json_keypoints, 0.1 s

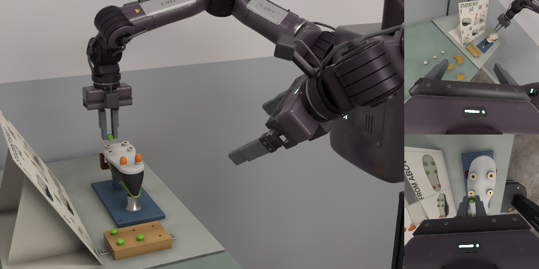R 560 -416 183, 0 0 -100, -100 -8 0, 15. L 457 205 377, 36 -76 -55, -72 -60 36, 110. Base. Camera 808 945 656, -32 -89 -33, -94 34 -1
{"right": {"points": [559.9, -415.9, 302.8, 578.1, -414.7, 182.9, 542.8, -417.6, 182.7]}, "left": {"points": [413.4, 295.2, 442.3, 410.1, 165.6, 399.7, 503.1, 243.6, 353.3]}, "base": [0.0, 0.0, 0.000]}

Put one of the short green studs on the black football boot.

{"right": {"points": [560.3, -415.8, 299.9, 570.7, -415.2, 179.9, 550.8, -416.9, 179.8]}, "left": {"points": [413.5, 295.1, 442.1, 410.3, 165.4, 399.6, 503.3, 243.5, 353.3]}}
